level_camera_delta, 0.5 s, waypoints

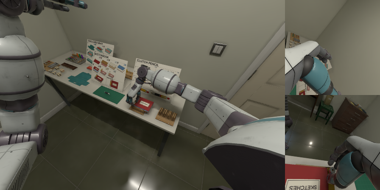R -65 667 567, 0 100 2, -79 1 -61, 22, tips 21 37 153, 34 79 154, 9 79 154. L -276 57 550, 59 30 75, 80 -4 -61, 119, tips 21 14 152, 30 -130 154, 6 -130 154. Base. Head -22 46. Camera 749, 0 72 69, 100 0 0

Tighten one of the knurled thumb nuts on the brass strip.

R498502500498431498500t500500500i500499500m500500500 L500500500500500500500 B500500500 E500500
